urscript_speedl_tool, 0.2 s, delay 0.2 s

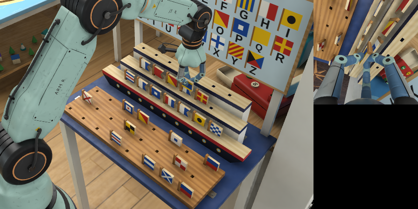R 121 772 925, 2 100 5, 67 -5 74, 3, tips 0 -12 145, 5 6 143, -6 6 143. Base. Camera 1733, 2 69 72, 100 -2 0

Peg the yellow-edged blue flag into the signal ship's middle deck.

speedl(in_tool([-0.197, 0.070, -0.024, 0.04, -0.01, 0.00]), a=5)
rq_move(246)
set_thumb([0.000, 0.000, 0.000])
set_index([0.000, 0.000, 0.000])
set_middle([0.000, 0.000, 0.000])
set_base([0.000, 0.000, 0.00])
